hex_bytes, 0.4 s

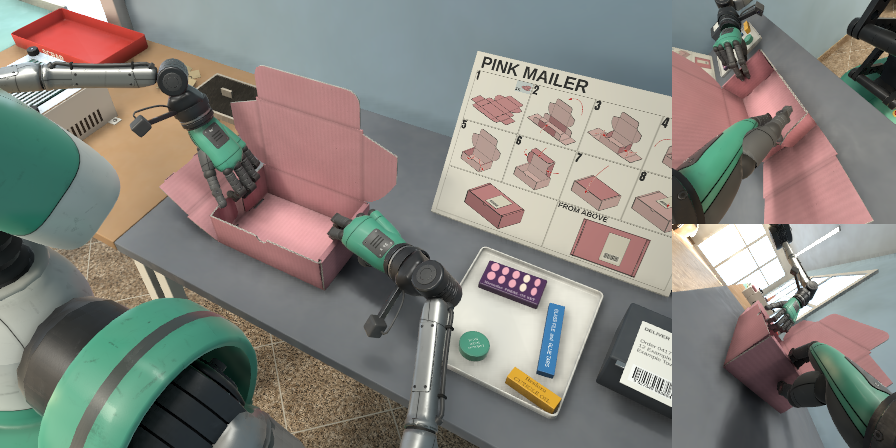R -10 735 656, -21 74 64, -68 -58 46, 10, tips 14 47 122, 24 70 124, 6 74 126, -10 43 56, -22 42 51. L -256 717 797, -19 97 13, -83 -23 51, 0, tips 65 -96 80, 23 -80 105, 5 -84 111, -13 -78 106, -32 -69 91. Base. Camera 783, -4 72 69, 100 5 0

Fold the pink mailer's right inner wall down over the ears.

80380E80496680275EFFF8008008008008008008008008008008008008008008007FE8047F4800800800FFF800800800800800800800800800800800800800800800800800800
